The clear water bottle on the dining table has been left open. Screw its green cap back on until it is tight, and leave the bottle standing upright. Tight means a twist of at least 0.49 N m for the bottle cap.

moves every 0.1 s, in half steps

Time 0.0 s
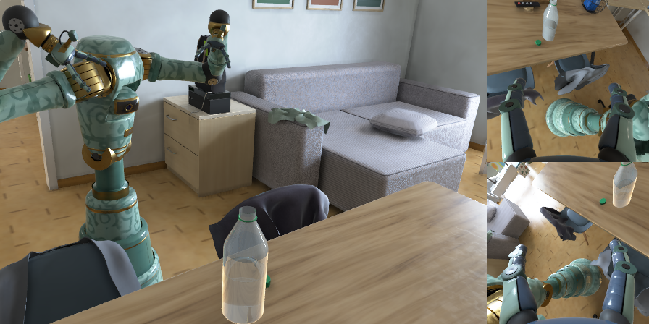C522 R420545486575563520491540409083t500451596i500549597e350569482 L480547569494561421405472486083t500550596i500451597e473569643

R498498504 L498498504
Lt500502499i500498499
Lt500509496i500491496
R497498501 L497500501t500517490i500483490
Lt500519485i500480485
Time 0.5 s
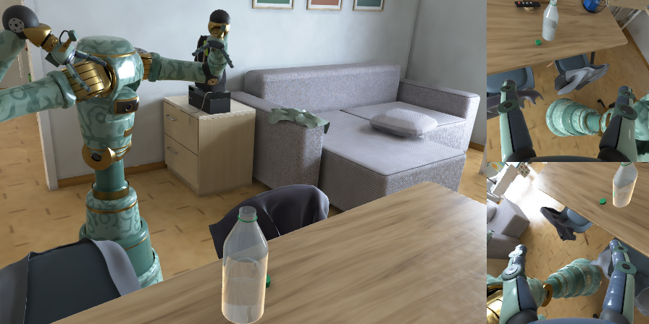C522 R420545486575563520491540409083t500451596i500549597e350568482 L480547569494561421405472486083t500562590i500439591e473569643

Lt500515487i500485487
hold
hold
hold
hold
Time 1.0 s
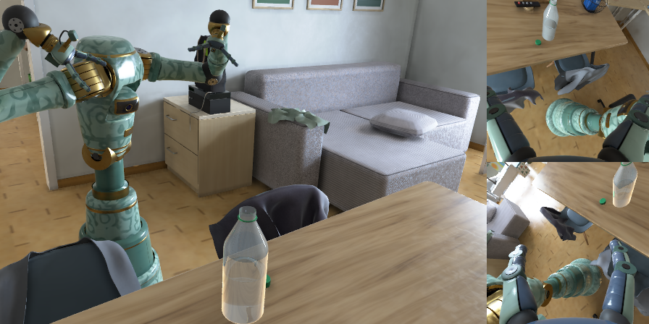C522 R420545486575563520491540409083t500451596i500549597e350568482 L480547569494561421405472486083t500573579i500428580e473569642

R498504504 L498502504
R499514502e489504508 L499512502e502514501
R499524502e487512511 L499526502e503528499
R499536502e487524511 L499538502e502538501
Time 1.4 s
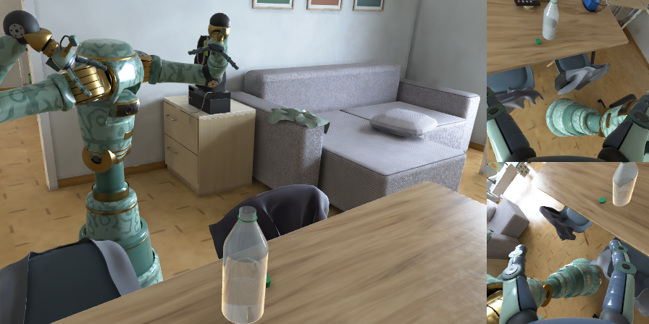C522 R420548486575563520491540409083t500450596i500549597e348570484 L480550569494561421405472486083t500573579i500427580e473572643

R499548502e485532517 L499548502e500546504
R496548503e488536514 L498548504e501548503
R498538504e496532507 L498538504e504540500
R499538502e498534504 L499538502e504540500
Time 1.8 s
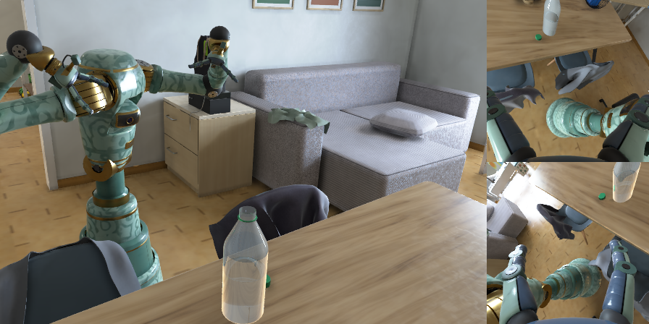C522 R420558486575563520491540409083t500450596i500549597e346577487 L480560570494561421405472486083t500573579i500427580e473581643

R499538502e500534504 L497538501e505540498
R497538501e500536504 L497538501e505540498
R497538501e500536504 L497538501e505542498
R497538501e500536504 L498538504e504542500
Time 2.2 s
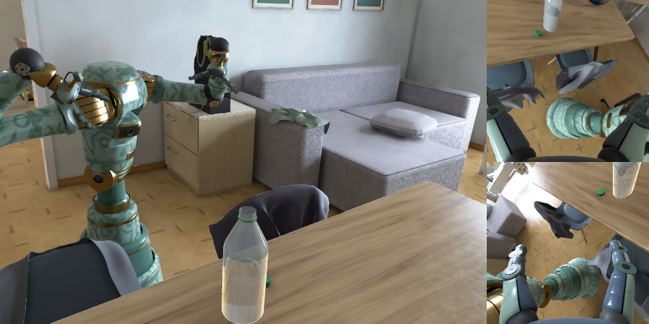C522 R420567486575563520491540409083t500450596i500549597e345585488 L480569569494561421405472486083t500573579i500427580e474590643

R498538504e500536504 L498538504e504540500
R498536504e501536503 L499538502e504538500
R497534501e501534503 L497534501e505536498
R497534501e501532503 L497534501e505536498
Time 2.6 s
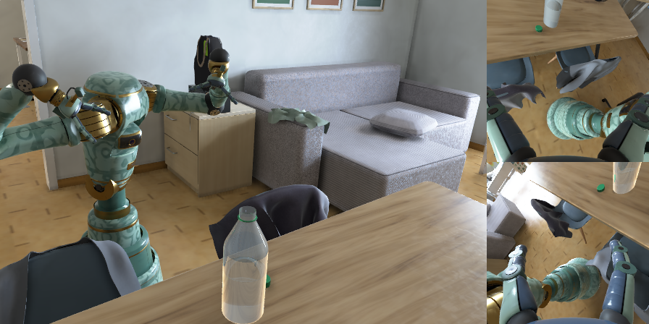C522 R420575486575563520491540409083t500450596i500549597e345593489 L480577569494561421405472486083t500573579i500427580e475599643

R496532503e501532503 L496532503e507536499
R496532503e504534502 L496530503e508536497
R496524503e505532498 L496524503e510532494
R497512501 L497512501
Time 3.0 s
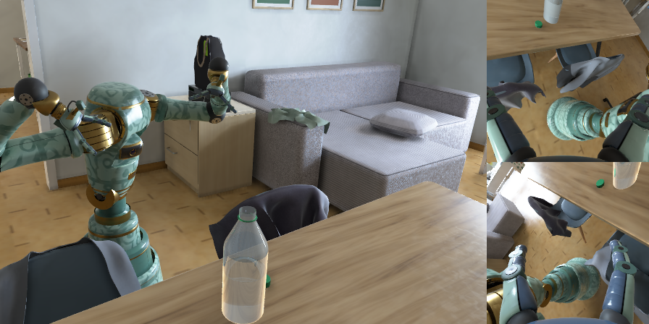C522 R420582486575563520491540409083t500450596i500549597e346601490 L480584570494561421405472486083t500573579i500427580e477606643

hold
R496500503
hold
hold
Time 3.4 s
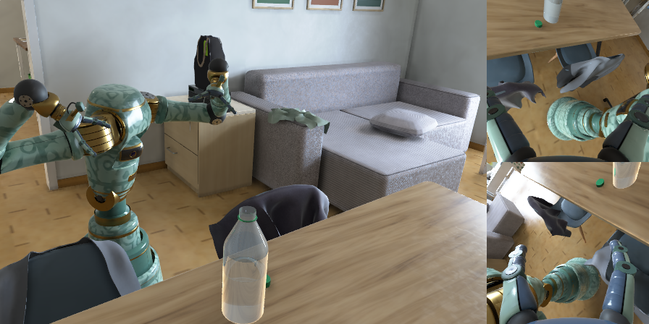C522 R420582486575563520491540409083t500450596i500549597e346601490 L480584569494561421405472486083t500573579i500427580e477607642

R502500501t500501500i500499500
R511506501499502502500t500509500i500488500
R527516500498504504500t500512500
R549526496496508507500t500511499i500490499
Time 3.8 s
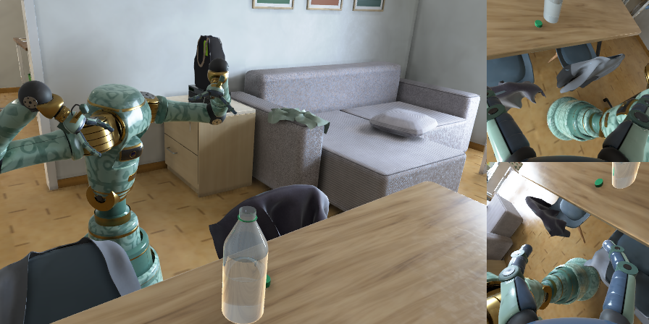C522 R423584486574564519489540409070t500458597i500540597e346600489 L480584569494561421405472486083t500573579i500427580e477607642

R571538494494512511500t500505500i500497500
R582546493495514513500t500512501i500480500
R590548492495514513500t500499500i500498500
R592550491495514513500t500498499
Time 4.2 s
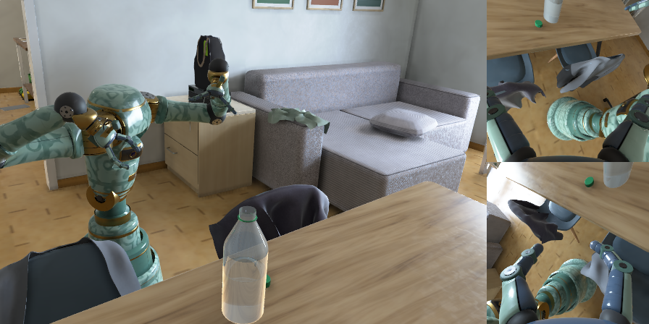C522 R440594484569571510477535409048t500468597i500527598e354592481 L480584569494561421405472486083t500573579i500427580e477607642

R594550492494516512500t500497499
R593550494494516512500
R591548493494516512500
R592550491495514513500
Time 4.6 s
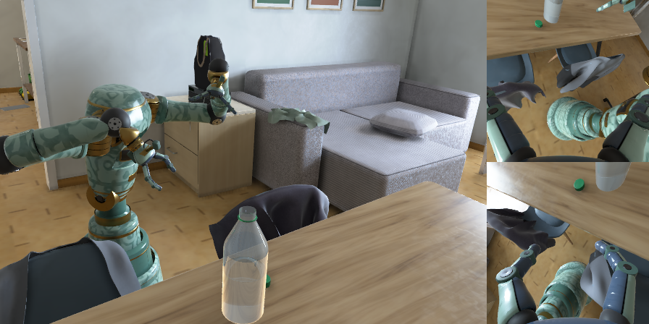C522 R461605482562578499463528411058t500465596i500534597e374589469 L480584569494561421405472486083t500573579i500427580e477607643

R592550491495514513500
R591550493493516514500
R591550493493516514500
R592550491494514512500
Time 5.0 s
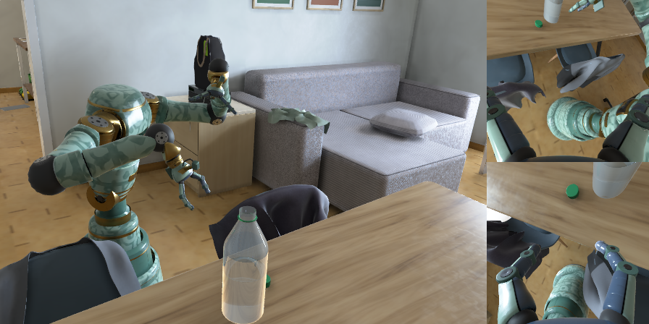C522 R481617479553584490451521415058t500465596i500534597e400598464 L480584569494561421405472486083t500573579i500427580e477607643

R590552490495514513500
R587556489494516515500e604528525
R583560484493516514500e594524531
R575564476494516512500
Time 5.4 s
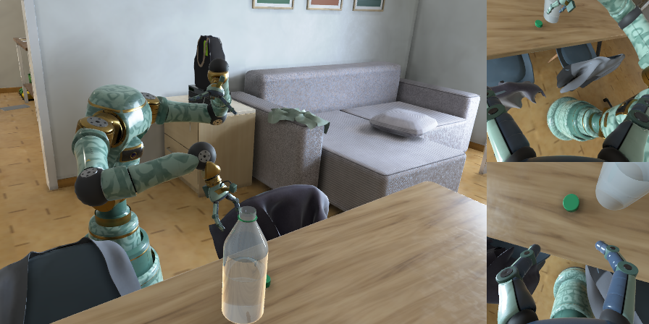C522 R500629476542589481440511421058t500465596i500534597e422605469 L480584569494561421405472485083t500573579i500427580e477607642

R568572472494514512500
R558572471494514512500
R549568471494512511500
R533552476495510509500
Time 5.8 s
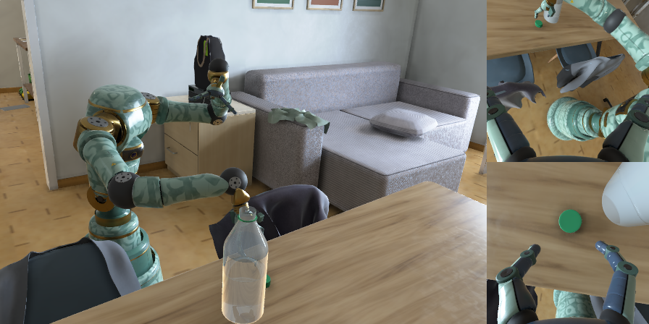C522 R514645469531592474432502427058t500465596i500534597e437610477 L480584569494561421405472486083t500573579i500427580e477607642

R519532485497506505500
R508514493
hold
hold
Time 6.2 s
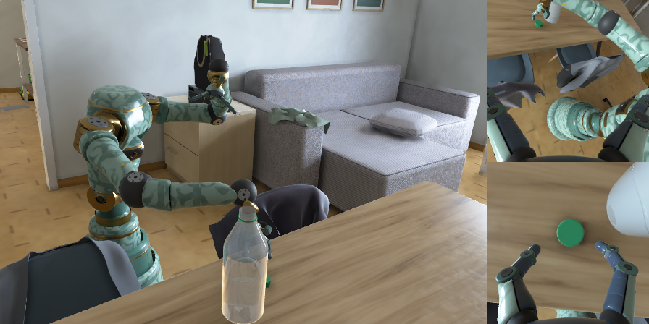C522 R516650467528592472430500429058t500465596i500534597e441611480 L480584570494561421405472486083t500573579i500427580e477607642

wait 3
R496496503
hold
R496496503
hold
hold
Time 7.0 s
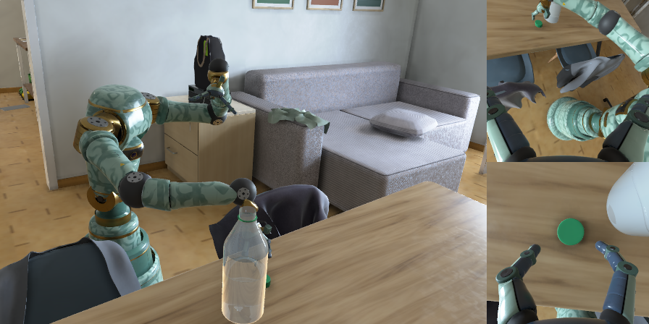C522 R516649467528592472430500429058t500465596i500534597e440611480 L480584570494561421405472486083t500573579i500427580e477607642

R500512496
R502526492
R505536491
R506536489
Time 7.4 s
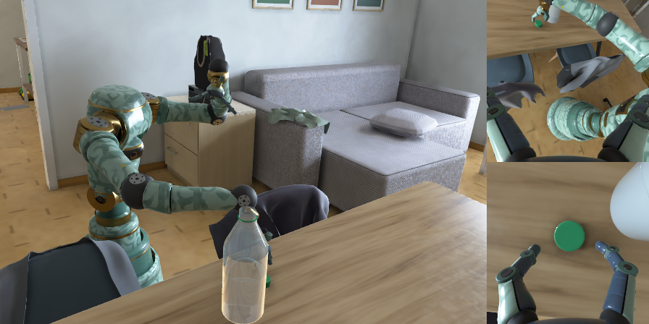C522 R517654466528592472430500429058t500465596i500534597e441613482 L480584569494561421405472486083t500573579i500427580e477607642

R506532489
R504526493
R499514497
hold
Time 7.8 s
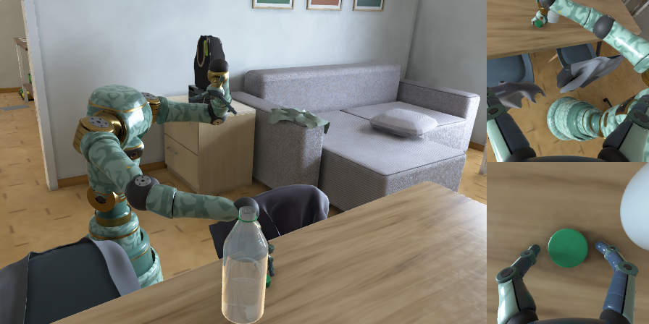C522 R518660464528592472430500429058t500465596i500534597e443615484 L480584570494561421405472486083t500573579i500427580e477607642

R497498501
hold
hold
Rt500507500i500494500
Rt500513500i500488500
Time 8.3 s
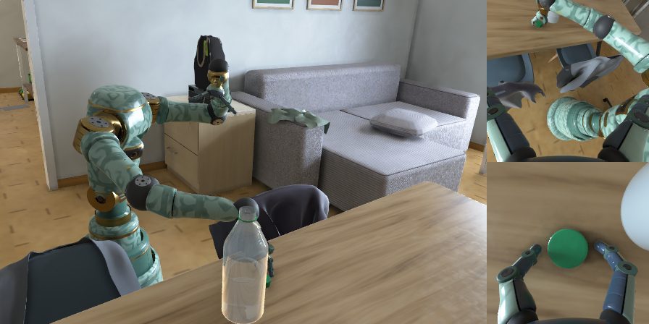C522 R518660464528592472430500429052t500469596i500531597e443615484 L480584570494561421405472486083t500573579i500427580e477607642

Ri500488500
Rt500501500i500494500
Rt500510498i500481495
Rt500518495i500473490
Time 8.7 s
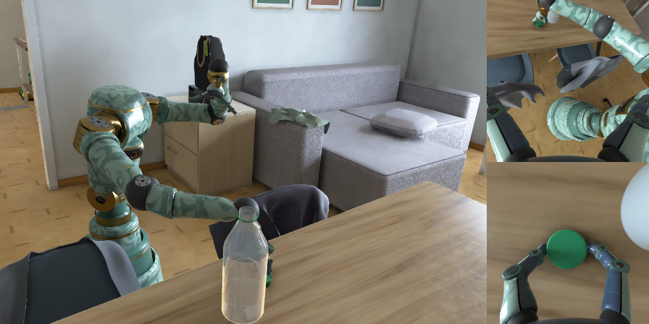C522 R518660464528592472430500429035t500476596i500521596e443615484 L480584570494561421405472486083t500573579i500427580e477607642

Rt500515496i500480493
Rt500517495i500479493
Rt500515496i500482495
Rt500513497i500484496
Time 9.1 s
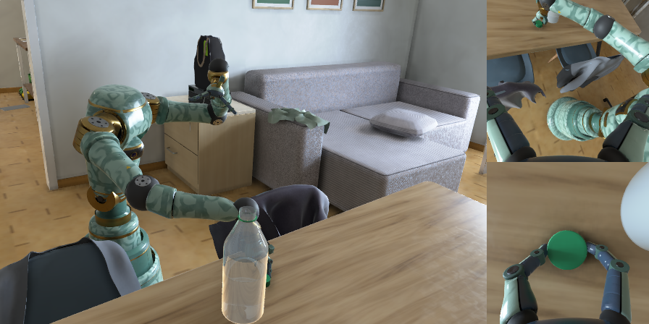C522 R518660464528592472430500429034t500477596i500522596e443615484 L480584570494561421405472486083t500573579i500427580e477607642

Rt500512497i500485496
Rt500511498i500485496
Rt500510498i500486497
hold
R496494503
R490482506
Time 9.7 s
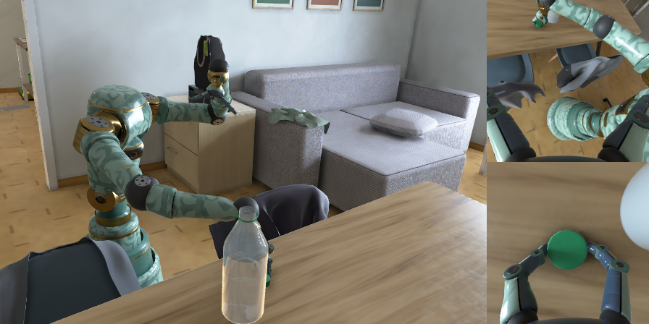C522 R518660464528592472430500429035t500477596i500522597e443615484 L480584570494561421405472486083t500573579i500427580e477607642

R478470511
R451474522502500501500
R423488528
R404496516501500503500
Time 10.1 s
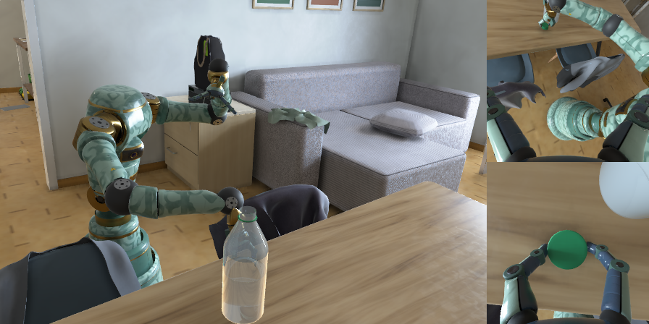C522 R506656468527592473430500429035t500477596i500522597e433614476 L480584570494561421405472486083t500573579i500427580e477607642

R399498500
R402498481502500501500
R406498465504500502500
R412498457
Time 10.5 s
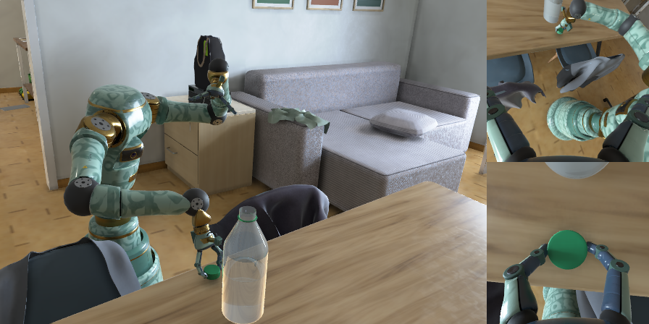C522 R485656463526593474430500429035t500477596i500522597e413610467 L480584569494561421405472486083t500573579i500427580e477607642

R417500455
R432504465501500503500
R452510475
R475516487
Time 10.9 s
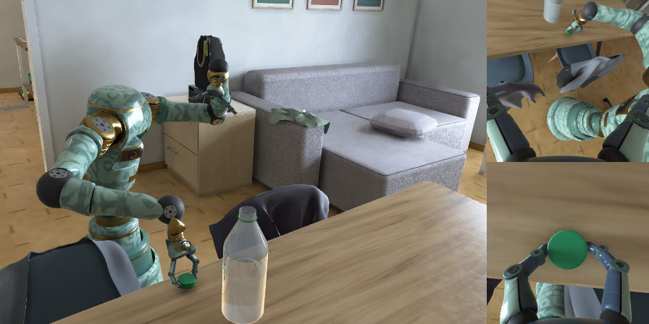C522 R473658456525593475430500429035t500477596i500522597e400605465 L480584569494561421405472486083t500573579i500427580e477607642

R488520496
R496514500
hold
hold
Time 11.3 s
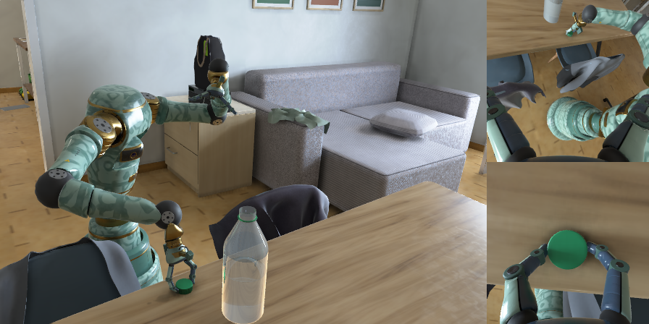C522 R472660455525593475430499429035t500477596i500522597e399605465 L480584569494561421405472486083t500573579i500427580e477607642

hold
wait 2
R501498503
hold
hold
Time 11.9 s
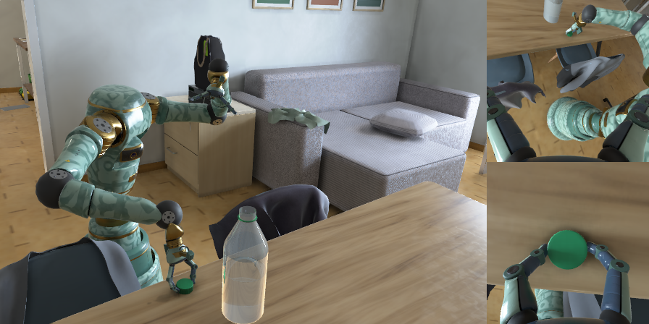C522 R473660456525593475430500429035t500477596i500522597e400605465 L480584569494561421405472486083t500573579i500427580e477607642

hold
Rt500505499i500492498 L501506489496498498500
Rt500501500i500499500 L505516473494498495500
Rt500498500i500502500 L509528453491496491500
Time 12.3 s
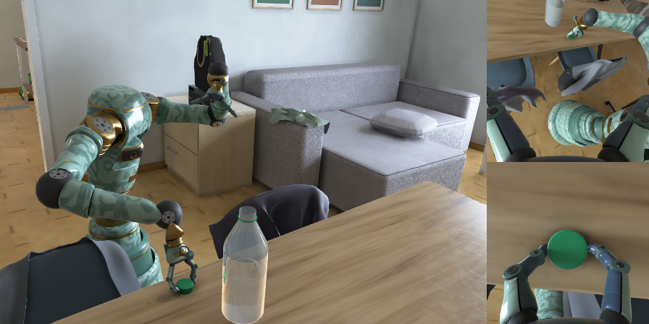C522 R473660456525593475430500429037t500476596i500523597e400605465 L481587565497559419405474485083t500573579i500427580e478608641

R499496502t500496500i500504500 L513538435488494489500
R501482503499500497500t500490500i500511500 L518546422484492487500
R502464501497500496500t500482500i500519500 L519550415483492485500
R503440499497500496500t500486500i500516500 L518550413481492484500
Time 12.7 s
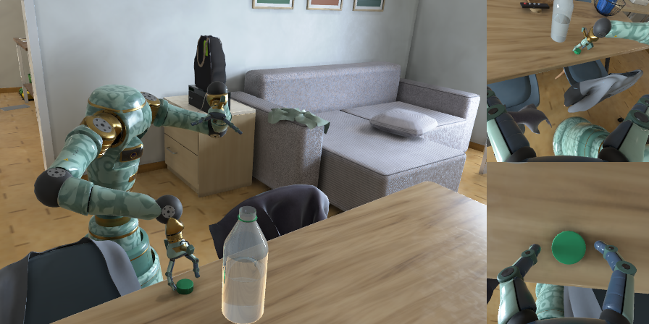C522 R473655455526593474430500429064t500462597i500537598e399604465 L485597547507549413403482482083t500573579i500427580e479616633

R505416498496498495500i500509499 L518550413481492485500
R508402497494498495500 L520552414482492486500
R508396497494498495500 L522552414483490485500
R508394497494496495500 L520550414483490485500
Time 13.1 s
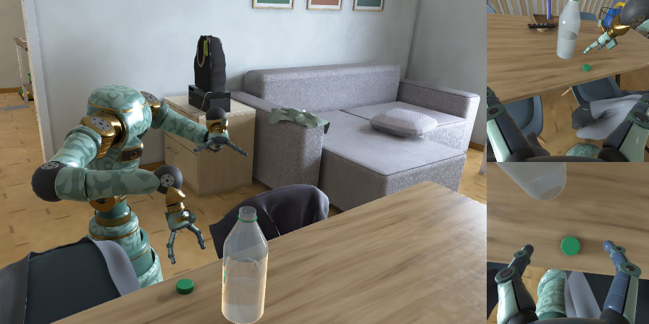C522 R475634454530591471431500428074t500458596i500542597e398600464 L490608528517536408403490478083t500573579i500427580e477627621

R508394497494496495500 L520550414483492485500
R510394498495498493500 L520550414483492485500
R510394498495498493500 L519550415483492485500
R515396497494498495500 L515544427484492487500
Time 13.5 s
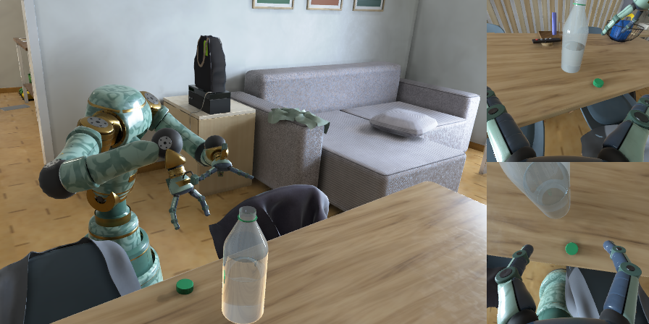C522 R478612453535588467432500426074t500457596i500542597e403599464 L494619508525522406404497474083t500573579i500427580e472635607

R524400492494498495500e555486506 L512534441488494489500
R543410486495498493500 L509522462490496493500
R559422481493496492500 L504512479
R570444478493496492500 L501504494498498499500
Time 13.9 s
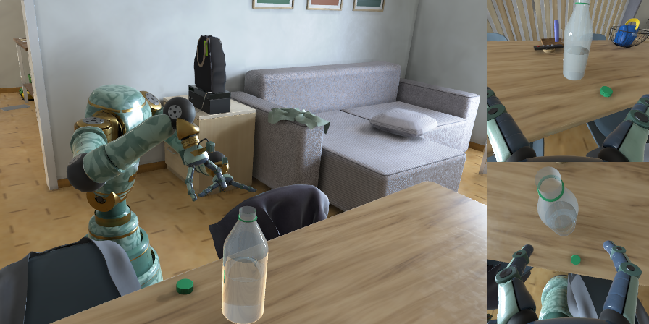C522 R489594449541584465434500425074t500457596i500542597e417595467 L496623501528516405404500471083t500573579i500427580e468638599

R571466476492498494500 L500498500
R558482480
R538492488497500496500
R518496496
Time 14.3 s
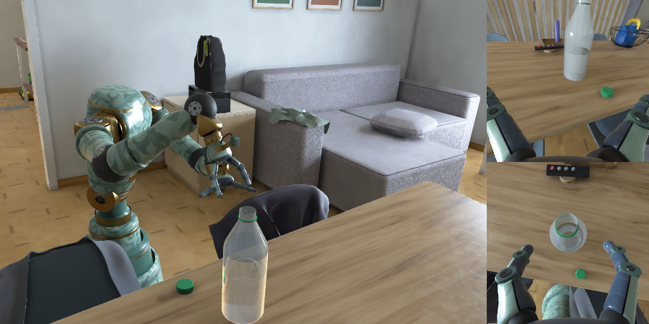C522 R500591445543582463435500424074t500457596i500542597e429591472 L496623501529516406404500471083t500573579i500427580e468638599

L496498503
hold
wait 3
L498496504
R495498504 L497496505
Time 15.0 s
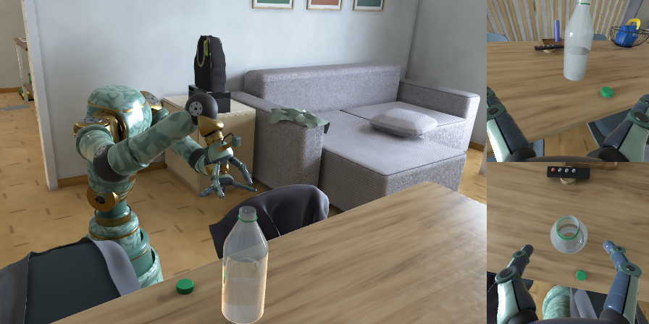C522 R500591445543582463435500424074t500457596i500542597e430591472 L496623501529516406404500471083t500573579i500427580e468638599

hold
hold
hold
R507512495t500512500i500487500
R515526488
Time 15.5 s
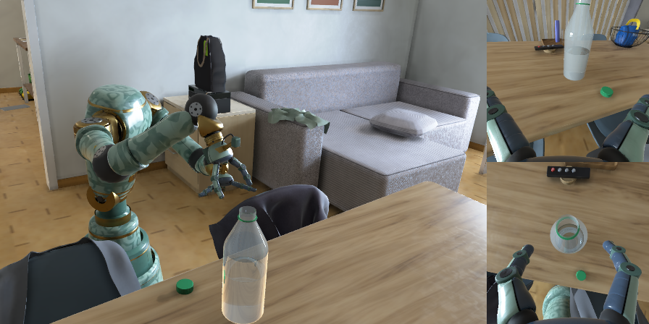C522 R501592444543582463435500424069t500460597i500540597e430591472 L496623501529516406404500471083t500573579i500427580e468638599

R521536486t500510500i500488500
R522538484t500505500i500488500
R519534485t500504500i500488500
R514526489t500504500i500488500
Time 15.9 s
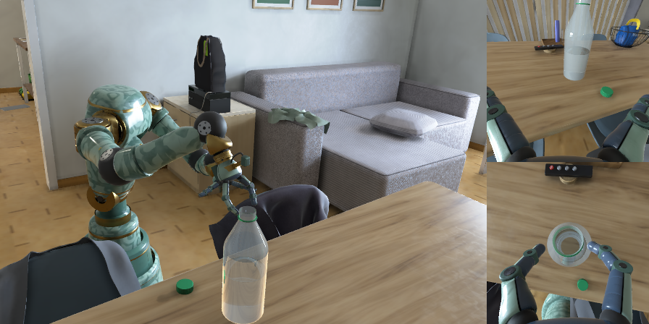C522 R505600440543582463435500424042t500471597i500524597e433593473 L496623501529516406404500471083t500573579i500427580e468638599

R507514495t500506500i500495500
Rt500507500i500501500
Rt500504500i500498500
Rt500507498i500485496
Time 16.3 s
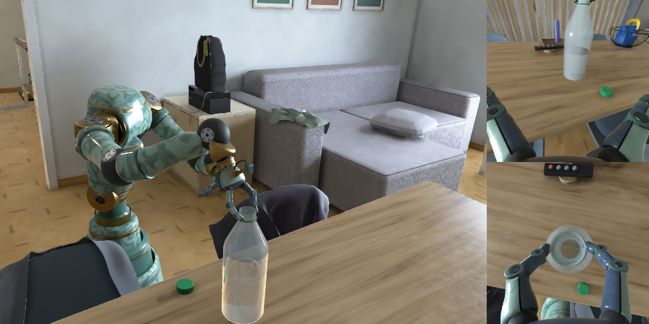C522 R507602439543582463435500424033t500478597i500521597e433594474 L496623501529516406404500471083t500573579i500427580e468638599

Rt500517494i500470486
Rt500527487i500461473
Rt500528486i500462472
Rt500530484i500462472
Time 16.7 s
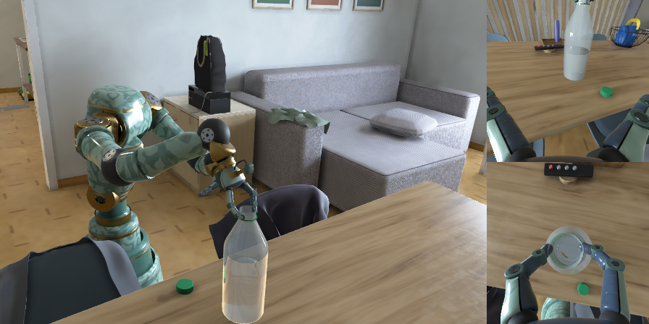C522 R507602439543582463435500424026t500479596i500516596e433594474 L496623501529516406404500471083t500573579i500427580e468638599

Rt500528486i500463475
Rt500521492i500470484
Rt500513496i500479492
Rt500511497i500481493
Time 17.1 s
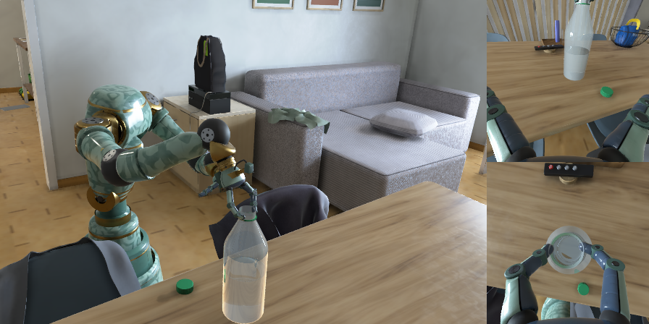C522 R507602439543582463435500424027t500480596i500517596e433594474 L496623501529516406404500471083t500573579i500427580e468638599

hold
hold
R497488505500498500500
R495478509500496500500
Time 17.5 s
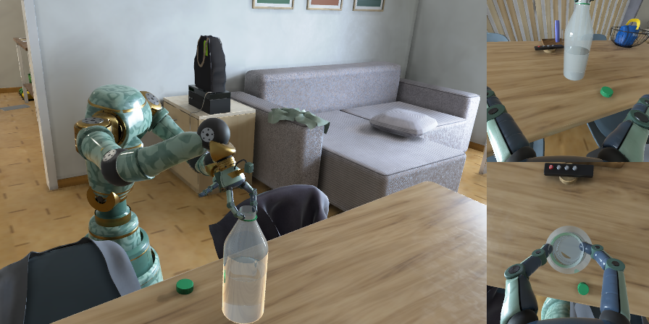C522 R507602439543582463435500424028t500479596i500517597e434594474 L496623501529516406404500471083t500573579i500427580e468638599

R495472518498494499500t500514496i500479492
R493476526498492499500t500517495i500477490 L496496503
R492480537500492500500t500518494i500477489
R491490547500492500500t500512495i500482490
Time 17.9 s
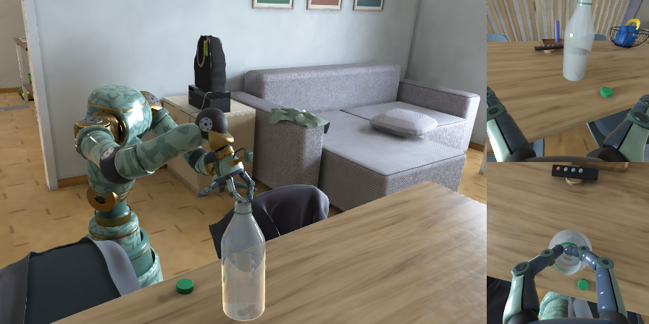C522 R506597444545582465439500421000t500492592i500499590e433593473 L496623501529516406404500471083t500573579i500427580e468638599

R492500559500490500500t500492504i500517507
R490502567500490500500i500517507
R494500546
R497498519
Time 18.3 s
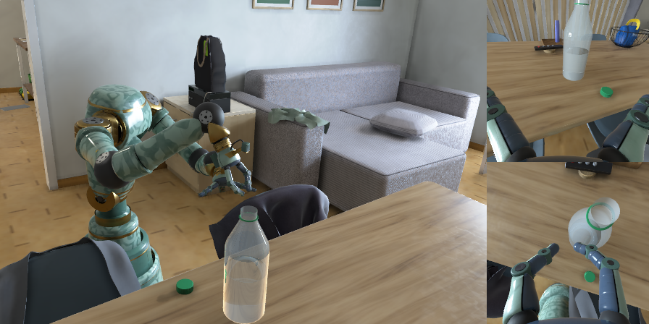C522 R505597456548582467444500417017t500485596i500513597e430595472 L496623501529516406404500471083t500573579i500427580e468638599

hold
hold
R498492504t500492500i500508500
R497486501t500484500i500516500
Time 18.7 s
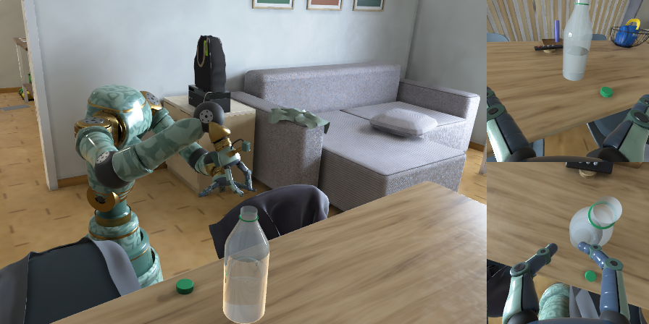C522 R505597456548582468444500417024t500482597i500517597e430595472 L496623501529516406404500471083t500573579i500427580e468638599

R497486487500504500500
R499492475500506500500
R500496469500508500500
R501496467500508500500
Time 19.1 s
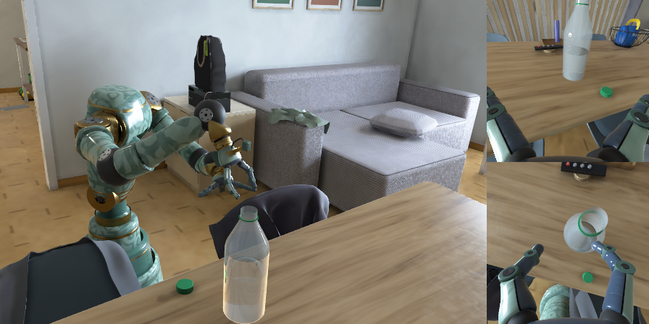C522 R505595451546582466441500419051t500469597i500530597e432593473 L496623501529516406404500471083t500573579i500427580e468638599

R502496465500508500500
R501496467500508500500
R500500469500508500500
R500508473498506499500
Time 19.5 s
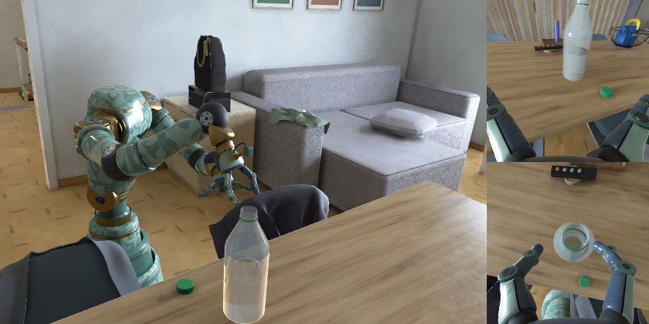C522 R506595443544582464436500423052t500468596i500531597e434591474 L496623501529516406404500471083t500573579i500427580e468638599

R502516483
R502524492500502500500
R501526498
R500522500
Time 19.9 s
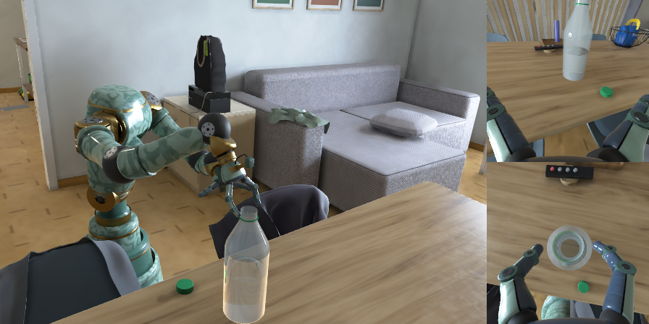C522 R507600440543582463435500424052t500468596i500531597e434593474 L496623501529516406404500471083t500573579i500427580e468638599

R499512502
hold
hold
hold
Rt500506500i500495500
